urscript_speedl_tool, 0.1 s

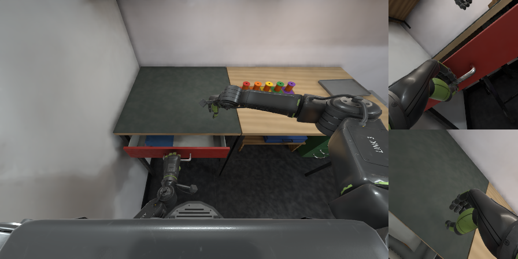R 96 522 477, 0 100 0, -24 0 97, 29, tips 15 25 124, 21 69 125, 4 69 125, -13 70 122, -28 72 109. L -88 684 288, 0 84 54, -1 54 -84, 0, tips 16 -41 122, 22 -54 124, 4 -54 123, -12 -57 121, -27 -58 109. Base. Head 0 54. Camera 1416, 0 81 58, 100 0 0

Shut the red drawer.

speedl(in_tool([0.000, 0.000, 0.000, 0.00, 0.00, 0.00]), a=5) # right
rq_move(176) # right
set_thumb([0.000, 0.000, 0.000]) # right
set_index([0.000, 0.000, 0.000]) # right
set_middle([0.000, 0.000, 0.000]) # right
set_ring([0.000, 0.000, 0.000]) # right
set_little([0.000, 0.000, 0.000]) # right
speedl(in_tool([0.000, 0.000, 0.000, 0.00, 0.00, 0.00]), a=5) # left
rq_move(255) # left
set_thumb([0.000, 0.000, 0.000]) # left
set_index([0.000, 0.000, 0.000]) # left
set_middle([0.000, 0.000, 0.000]) # left
set_ring([0.000, 0.000, 0.000]) # left
set_little([0.000, 0.000, 0.000]) # left
set_base([0.045, -0.001, 0.00])
set_head([0.00, 0.00])
